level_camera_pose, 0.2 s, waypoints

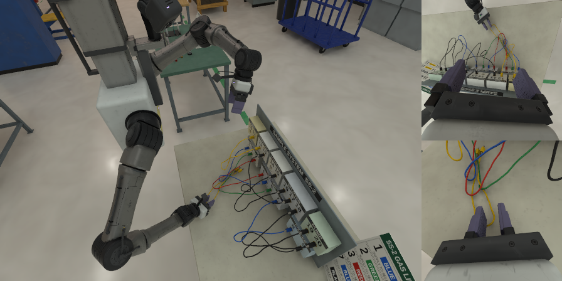R -70 989 465, 63 47 62, 71 0 -71, 26. L 63 510 641, -27 92 -29, -8 28 96, 94. Base. Camera 1033, -5 74 67, 100 6 0
R483747366563547562571500429026 L516627410473592471492528596094 B500500500

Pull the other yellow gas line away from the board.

R483748366563547562571500429026
